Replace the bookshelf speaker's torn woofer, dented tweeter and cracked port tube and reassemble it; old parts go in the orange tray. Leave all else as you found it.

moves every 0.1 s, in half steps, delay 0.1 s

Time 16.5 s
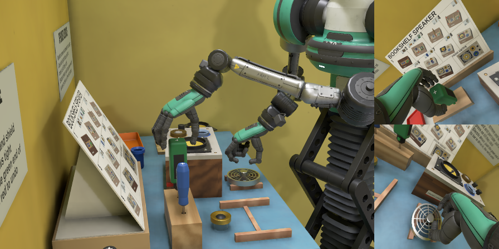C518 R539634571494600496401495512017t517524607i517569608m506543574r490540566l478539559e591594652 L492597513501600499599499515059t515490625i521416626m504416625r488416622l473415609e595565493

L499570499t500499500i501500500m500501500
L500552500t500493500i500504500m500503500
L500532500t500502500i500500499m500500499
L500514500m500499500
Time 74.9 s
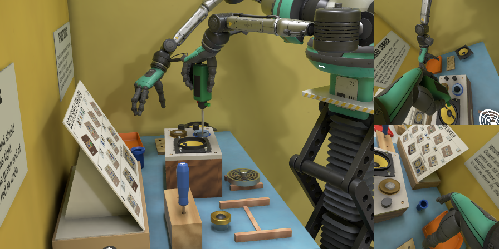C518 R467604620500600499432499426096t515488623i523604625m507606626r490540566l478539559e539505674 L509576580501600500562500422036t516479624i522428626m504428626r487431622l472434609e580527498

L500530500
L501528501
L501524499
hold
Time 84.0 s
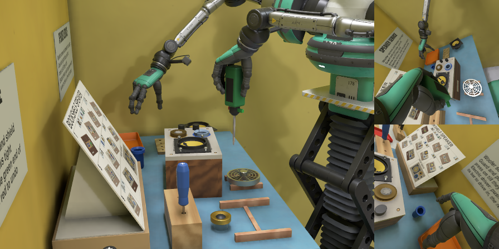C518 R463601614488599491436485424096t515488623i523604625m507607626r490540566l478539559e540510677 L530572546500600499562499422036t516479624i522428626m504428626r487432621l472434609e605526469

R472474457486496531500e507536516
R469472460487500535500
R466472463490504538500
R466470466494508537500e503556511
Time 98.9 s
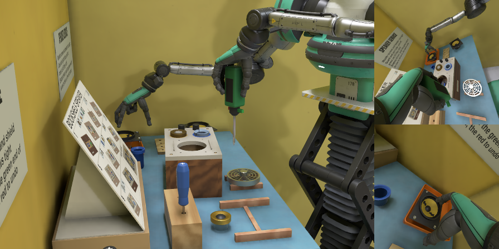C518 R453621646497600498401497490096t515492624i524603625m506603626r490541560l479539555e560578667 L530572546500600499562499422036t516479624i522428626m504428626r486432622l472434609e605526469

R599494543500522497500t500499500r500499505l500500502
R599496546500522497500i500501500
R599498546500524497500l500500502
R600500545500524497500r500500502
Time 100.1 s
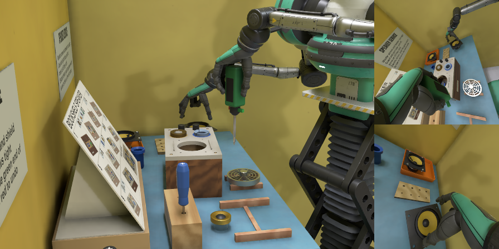C518 R506623669499600500405499531096t515491624i524603625m506603626r490540566l479539559e614581664 L531571546500600499562499422036t516479624i522428626m504428626r486432622l472434609e605526469

R506510503e506490509
Re500492508
hold
hold
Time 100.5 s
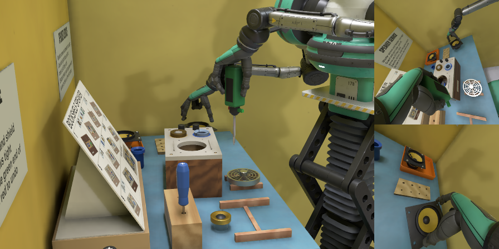C518 R507625670499600501405499532096t515491624i524603625m506603626r490540566l479539559e615579665 L530572546500600499562499422036t516479624i522428626m504428626r486432622l472434609e605526469

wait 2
R500512500
R500524500
R500530500
R500528500
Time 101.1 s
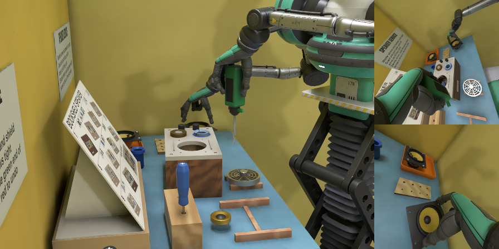C518 R506627670499600501405499532096t515491624i524603625m506603626r490540566l479539559e615580664 L530572546500600499562499422036t516479624i522428626m504428626r486432622l472434609e605526469

R500518500
hold
hold
R501502501499500499500m500501500
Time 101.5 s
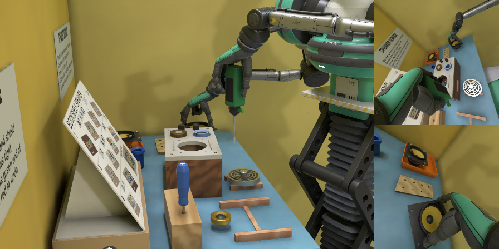C518 R506631670499600501405499532096t515490624i524603625m506602626r490540566l479539559e614581663 L531571546500600499562499422036t516479624i522428626m504428626r486432622l472434609e605526469

Rt500506501i500497500m500498500
Rt500507501i500496500m500496500
Ri500496500m500495500
Rt500502501i500501500m500499500 Lt501462486r501506498
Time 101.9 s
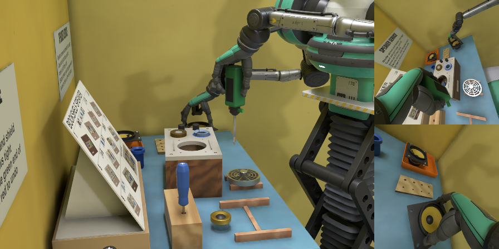C518 R506631670499600500405499532092t515493624i524599626m506601625r490540566l479539559e615581663 L531572546500600499562499422036t516479624i522428626m504428626r486432622l472434609e605526469

Rt500526502i499490502m500488500r500500498l500500499
Rt502548498i499478502m500478499r500500497l500500497
Rt503562491i498471501m499472497
Rt503555492r500500497l501500497
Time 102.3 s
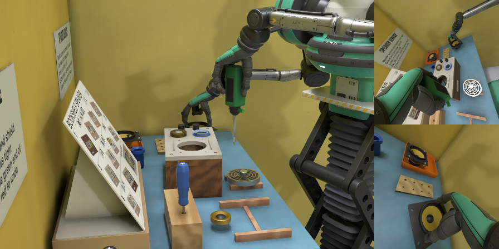C518 R507630669499600500405499532082t516499626i524596626m506597625r490540564l479540558e615581663 L531571546500600499562499422036t516479624i522428626m504428626r487433621l472434609e605526469

Rt502551492i498473500m500475498r500500497
Rt502548493i499475500m500476498r500500497l501501498
Rt502546494i499476500m500477498r500500497l500500498
R500500500t502543496i498478501m500479499l500500498
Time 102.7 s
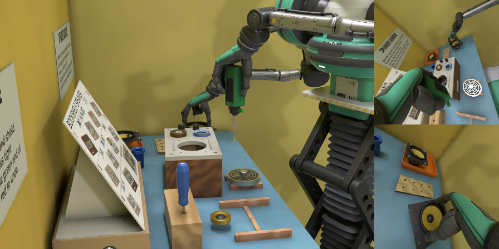C518 R506630670499600501405499532081t515499625i524596626m506596625r490540560l479540554e615581663 L531572546500600499562499422036t516479624i522428626m504428626r487433621l472434609e605526469

R500492500t502540497i498480501m500481499r500501497l500500498
R500482500t502537497i498481501m500482499l500501498
R499474501t502536498i499482501m500483499
R501476501t501534498r500501499l500501499
R501482499l500501499
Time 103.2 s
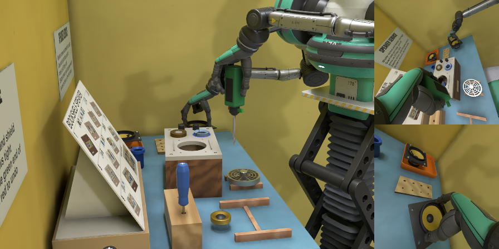C518 R506628670500600500405499532082t515499625i524596626m506597625r490541557l479541552e614580664 L530572546500600499562499422036t516479624i522428626m504428626r487433621l472434609e605526469

Rt501533499i498483502m500484500r499501499
R500494500t501532499r499501499
hold
hold
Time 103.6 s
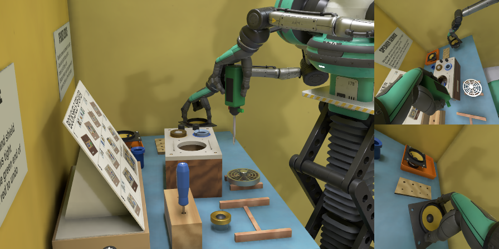C518 R506627670499600500405499532082t515499625i523596626m506597626r490542556l478542551e614580665 L530572546500600499562499422036t516479624i522428626m504428626r487433621l472434609e605526469

R500492500 L503496497
R500476500 L511496489500502500500
R501456499499502501500 L523496478
R499430493 L537496461500504500500
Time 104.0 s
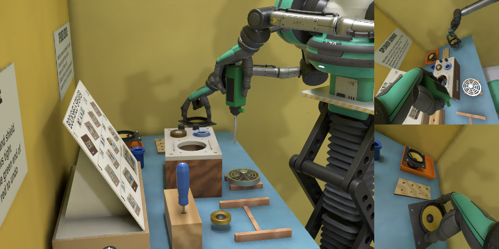C518 R506624670500600500405499532082t515499625i523596626m506597626r490542556l478542551e614580665 L532571545500600499561499421036t516479624i522428626m504428626r487432621l472434609e605526468

R496414484500502500500 L550494445500506500500
R490406473500504500500e469494522 L560494433500508500500e575502465
R483408460500506500500e455498522 L563494430501510499500e581502465
R475416440501506499500e433506521 L561494434501510499500e581502474
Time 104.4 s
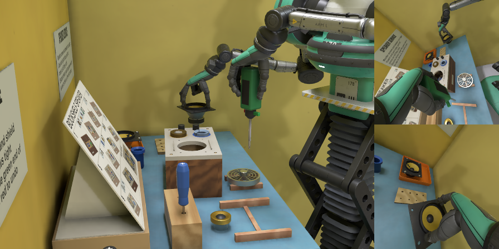C518 R504606664499600500406499534082t515499625i523596626m506596626r490542556l478542551e609579669 L543571532500600499557499418036t516479624i522428626m504428625r487433621l472434609e621527460

R468428422501508499500e414512518 L554496441501508499500t500462486r502505498e571504481
R464448406501512499500e397514512 L539496456499506499500
R463464396501512499500e388510503 L526496472
R465474391500512500500e384506493 L514496486
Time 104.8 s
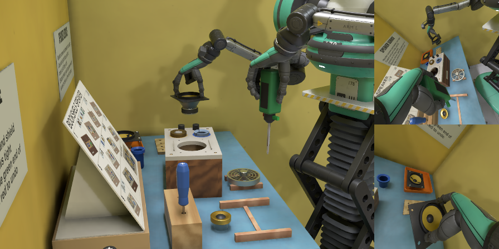C518 R497595646500600500409500541082t515499625i523596626m506596626r490542556l478542551e589581672 L552570522500600499554499416036t516479624i522428626m504428626r488432621l472434609e633528457

R470476389500514500500e383502484 L507498493
R477478388500514500500e383500472
R484476390501512501500
R494480408501510501500e410496460
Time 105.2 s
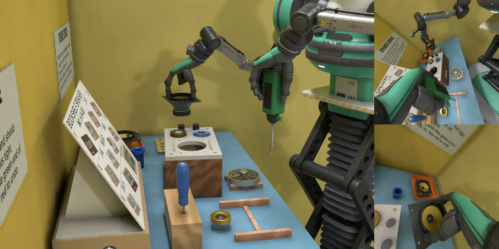C518 R492592626500600500413500549082t515499625i523596626m506596626r490542556l478542551e571581669 L552570521500600499553499416036t516479624i522428626m504428626r488432621l472434609e634528457

R498482424500508500500e417468487
R500484435497506500500e405414526
R502486442497506500500e401386533
R505488451499508499500e412392516
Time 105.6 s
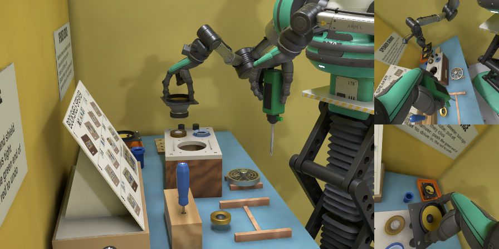C518 R491589610500600501416499554082t515499625i523596626m506596626r490542556l478542551e552573667 L552570521501600499554499416036t516479624i522428626m504428626r488432621l472434609e634528457

R506488449499508499500e424410491
R507488448499506499500e434420481
R509488449499506499500e441430471
R512486449497506500500e447434466
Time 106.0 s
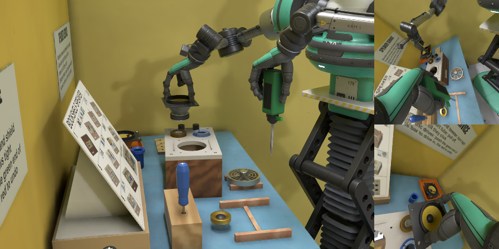C518 R492588600500600501418500558082t515499625i523596626m506596626r490542556l478542551e535554667 L552570521501600499554499416036t516479624i522428626m504428626r488432621l472434609e634528457

R513486448497506500500e451438459
R513488448499506499500e455442454
R513486445499506499500e459450447
R519490425499508499500e455450426
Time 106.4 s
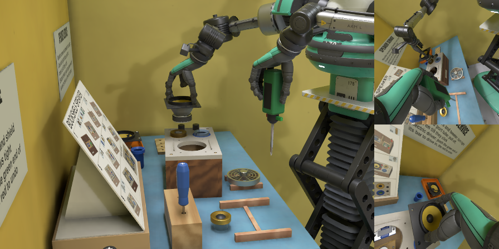C518 R495586588501600501422500562082t515499625i523596626m506596626r490542556l478542551e523539656 L552570521501600499553499416036t516479624i522428626m504428626r488432621l472434609e634528457

R525496405499510501500e453448398
R526522404500510503500e461460392
R523552418500510500500e475478401
R515578449500506500500e486490432
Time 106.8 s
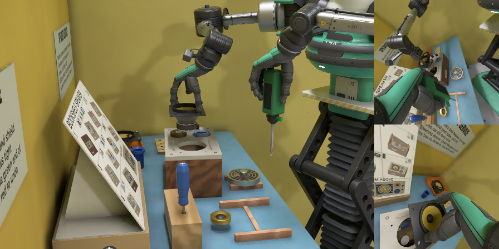C518 R500590571501600501426500567082t515499625i523596626m506596626r490542556l478542551e516533641 L552570521501600499553499416036t516479624i522428626m504428626r488432621l472434609e634528457

R504590482e496512462
R501578501e500522486 Lt502462486r501505499
R501552504
R501528501
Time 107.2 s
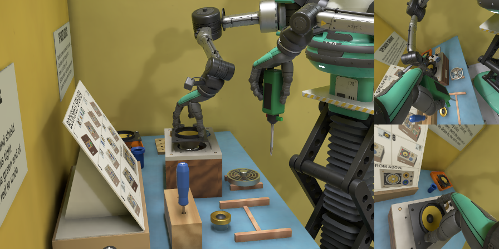C518 R501607567501600501427500568082t515499625i523596626m506596626r490542556l478542551e514534630 L552570521501600499553499416036t516479624i522428626m504428626r488432621l472434609e634528457

R501512501m501486499r500501499
hold
R499502504
hold
